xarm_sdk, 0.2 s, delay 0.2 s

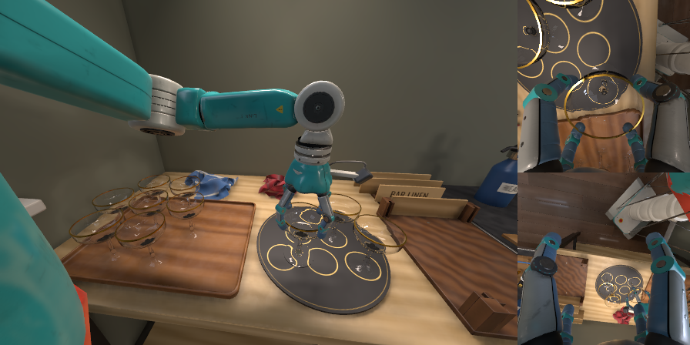R 318 -162 439, 0 0 -100, 0 100 0, 126, tips 0 -73 123, 72 0 123, 0 72 123, -72 0 123. L 418 184 148, 0 1 -100, -34 -94 -1, 84, tips 0 50 124, 49 0 123, 0 -47 123, -48 0 123. Head 42 25. Camera 145 62 381, 67 61 -42, 67 -74 0
right.set_servo_cartesian([318.4, -161.5, 438.8, -179.8, 0.2, 179.9])
right.set_gripper_position(850)
right.move_thumb(0.0, -72.6, 123.2)
right.move_index(72.4, 0.0, 123.3)
right.move_middle(0.0, 72.4, 123.3)
right.move_ring(-72.4, 0.0, 123.3)
left.set_servo_cartesian([417.6, 184.4, 147.9, -179.7, 0.3, -19.8])
left.set_gripper_position(565)
left.move_thumb(0.0, 50.3, 123.5)
left.move_index(48.9, 0.0, 123.5)
left.move_middle(0.0, -46.9, 123.4)
left.move_ring(-48.0, 0.0, 123.4)
head.move(41.9, 25.0)

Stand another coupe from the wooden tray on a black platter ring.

right.set_servo_cartesian([318.1, -161.6, 438.8, -179.8, 0.1, 180.0])
right.move_ring(-72.3, 0.0, 123.3)
left.set_servo_cartesian([453.2, 146.2, 137.2, -180.0, -0.2, -24.5])
left.set_gripper_position(466)
left.move_thumb(0.0, 43.8, 123.5)
left.move_index(33.9, 2.0, 122.5)
left.move_middle(0.0, -34.2, 122.2)
left.move_ring(-33.0, 1.5, 122.4)
